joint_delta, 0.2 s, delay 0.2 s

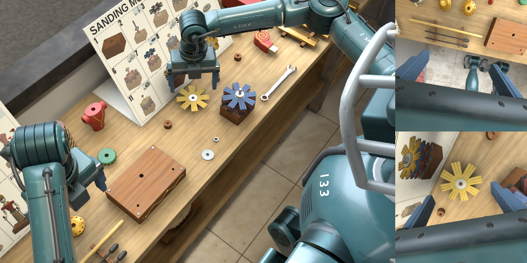R joints 96 24 -102 72 -81 83 -89, 558 -136 72, -1 0 -100, -70 -71 1, 102. L joints 111 60 -86 95 103 -111 38, 442 332 254, 0 0 -100, 0 -100 0, 110. Torso joints 254. Base. Camera 93 438 952, 34 -44 -83, -77 -63 2

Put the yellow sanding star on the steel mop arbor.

R483497495496487480501500 B500500500
